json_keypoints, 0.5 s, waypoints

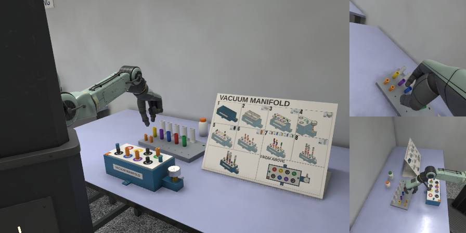R 457 -462 142, 4 -5 -100, 65 -76 6, 14, tips 20 33 149, 21 80 150, 8 52 89, -14 48 80. Base. Camera -722 -107 545, 88 -35 -31, -39 -92 -6
{"arm": {"points": [453.0, -456.4, 261.8, 446.1, -449.2, 141.0, 468.3, -475.0, 143.0], "thumb": [19.7, 32.7, 148.9], "index": [20.9, 79.6, 150.4], "middle": [8.2, 52.4, 89.3], "ring": [-13.8, 48.2, 79.5]}, "base": [0.0, 0.0, 0.000]}

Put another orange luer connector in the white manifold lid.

{"arm": {"points": [495.2, -466.3, 215.5, 489.5, -459.8, 94.6, 512.1, -485.3, 97.0], "thumb": [19.9, 32.4, 148.9], "index": [21.0, 79.3, 150.4], "middle": [8.1, 52.6, 88.6], "ring": [-13.8, 48.1, 79.6]}, "base": [0.1, 0.0, 0.000]}
